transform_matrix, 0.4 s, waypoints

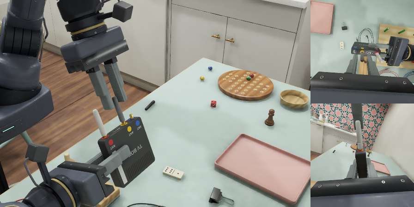R 646 101 170, -16 99 -2, 90 16 40, 20. L 604 132 253, 40 4 -92, 17 -98 3, 24. Camera 1053 -190 606, -61 57 -55, 69 73 0
right matrix: -0.394 0.904 -0.163 0.646 -0.042 0.160 0.986 0.101 0.918 0.396 -0.025 0.170; gripper: 0.020
left matrix: 0.901 0.174 0.397 0.604 0.172 -0.984 0.040 0.132 0.398 0.032 -0.917 0.253; gripper: 0.024

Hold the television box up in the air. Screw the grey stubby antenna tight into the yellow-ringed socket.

right matrix: -0.394 0.904 -0.163 0.646 -0.045 0.159 0.986 0.101 0.918 0.396 -0.022 0.170; gripper: 0.000
left matrix: 0.901 0.174 0.397 0.605 0.172 -0.984 0.040 0.130 0.398 0.033 -0.917 0.251; gripper: 0.000
